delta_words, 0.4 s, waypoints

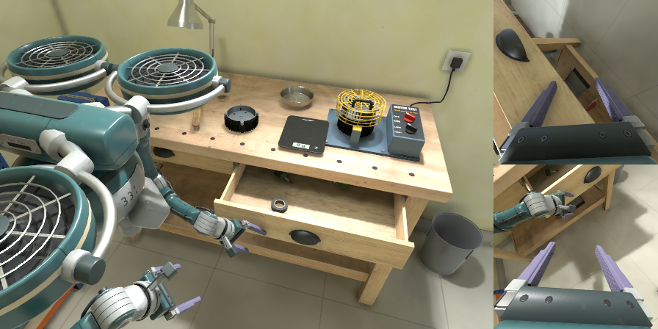R -147 717 391, 36 72 59, 59 32 -74, 80. L 23 908 651, 62 74 26, -67 67 -32, 77. Camera 905, 0 66 75, 100 0 0

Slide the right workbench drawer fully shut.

R right 0 L right 29 down 4 away 89 tipaway 7 ccw 4 tipright 1 open 1
